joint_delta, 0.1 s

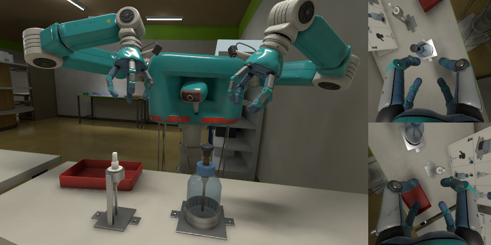R joints 71 69 -41 138 86 -98 156, 376 -226 288, 38 6 -92, 26 -96 5, 61, tips 0 -37 123, 37 0 123, 0 37 123, -37 0 123. L joints 80 40 -50 97 -83 88 -98, 455 57 283, -1 -39 -92, -98 -15 8, 52, tips 0 32 123, 32 0 123, 0 -32 123, -32 0 123. Torso joints 440. Base. Camera 863 -124 309, -98 9 -19, 8 100 5

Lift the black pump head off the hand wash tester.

R501499500500500500501501i500500500m500500500r500500500 L577412439389474545573501t500500499i500500500m500500500r500500500 B500500500
